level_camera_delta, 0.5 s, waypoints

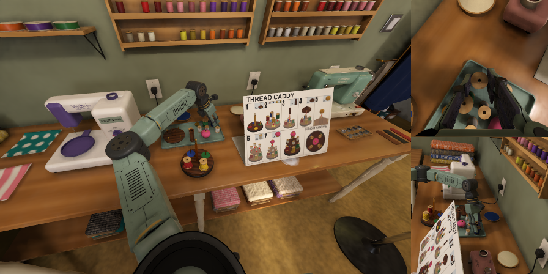R 44 492 661, 34 89 30, 66 0 -75, 31. Base. Camera 536, 0 68 73, 100 0 0

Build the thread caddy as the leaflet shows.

R497448495500500500469 B500500500
